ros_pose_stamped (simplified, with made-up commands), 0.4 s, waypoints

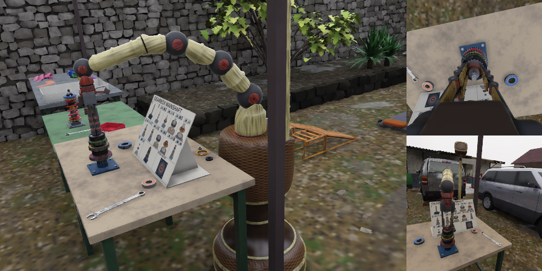R 756 -200 196, -1 0 -100, -13 -99 0, 35. Base. Camera 985 1333 670, -42 -84 -35, -88 48 -7
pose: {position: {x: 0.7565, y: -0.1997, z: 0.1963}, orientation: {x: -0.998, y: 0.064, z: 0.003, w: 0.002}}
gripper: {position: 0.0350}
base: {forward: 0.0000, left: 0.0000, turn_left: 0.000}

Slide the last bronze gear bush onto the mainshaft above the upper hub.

pose: {position: {x: 0.7574, y: -0.1991, z: 0.1952}, orientation: {x: -0.998, y: 0.059, z: 0.006, w: 0.000}}
gripper: {position: 0.0491}
base: {forward: 0.0009, left: 0.0001, turn_left: 0.000}
